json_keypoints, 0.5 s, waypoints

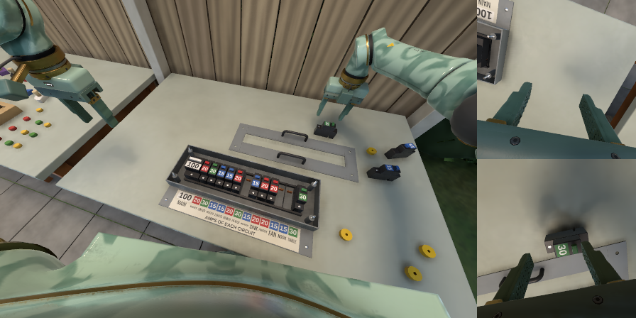R 646 -250 96, 1 0 -100, -19 -98 0, 66. L 389 407 211, -1 0 -100, 7 100 0, 66. Base. Head 9 56. Camera 141 11 489, 55 9 -83, 15 -99 0
{"right": {"points": [645.3, -249.7, 215.7, 654.8, -207.4, 95.7, 638.2, -292.1, 95.6]}, "left": {"points": [390.1, 406.7, 330.8, 391.9, 449.8, 210.8, 385.8, 363.8, 210.7]}, "base": [0.0, 0.0, 0.000], "head": [0.155, 0.983]}

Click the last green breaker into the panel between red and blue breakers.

{"right": {"points": [632.8, -263.3, 176.6, 642.2, -221.2, 56.6, 625.4, -305.8, 56.6]}, "left": {"points": [389.7, 406.7, 331.0, 391.5, 449.8, 211.0, 385.5, 363.8, 211.0]}, "base": [0.0, 0.1, 0.000], "head": [0.152, 0.982]}
